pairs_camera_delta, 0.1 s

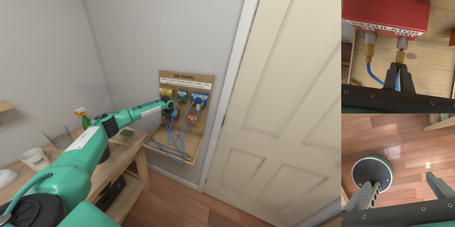R 537 306 195, 0 85 52, 90 23 -37, 110. L 9 59 893, 16 64 75, 89 23 -39, 9. Base. Head 26 32. Camera 670, 0 -85 -52

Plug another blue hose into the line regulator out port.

R: position x=+2 y=-1 z=+4 rotation rx=-0.2 ry=-0.1 rz=+0.1 | L: position x=+5 y=-6 z=+8 rotation rx=+2.5 ry=+0.8 rz=-1.2 grip=-9 | base forward=+0 left=+0 turn_left=-0.1
